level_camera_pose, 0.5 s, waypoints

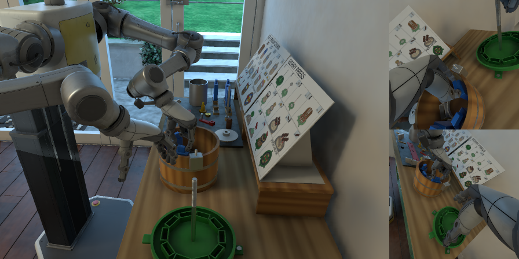R -111 408 539, 0 100 0, 79 0 62, 104, tips 9 -10 133, 25 112 135, 6 113 135, -11 113 131. L -31 495 754, 0 100 -2, -95 0 31, 11, tips 15 -31 134, 16 -68 135, 7 -48 68, -11 -47 60. Base. Camera 1463, 1 50 87, 100 -2 0
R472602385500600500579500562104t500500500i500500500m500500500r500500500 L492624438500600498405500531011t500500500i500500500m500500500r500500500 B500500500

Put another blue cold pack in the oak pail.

L492630439500600498405500531000t501488497i501512497
